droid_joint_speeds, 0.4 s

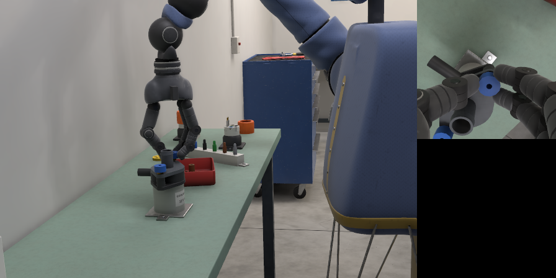R joints 140 3 -114 115 -48 36 -1, 545 171 130, 0 1 -100, -90 -44 -1, 14, tips 0 -19 176, 15 17 177, -15 19 177. Torso joints 506. Base. Camera 338 1512 435, 9 -98 -20, -100 -8 -4

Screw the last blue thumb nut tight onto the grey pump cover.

[-0.11, 0.05, 0.13, -0.01, -0.20, -0.04, 1.26, 1.00, 0.000, 0.000, 0.000, 0.000, 0.000, 0.000, 0.000, 0.000, 0.000, -0.001, 0.000, 0.000, 0.000]
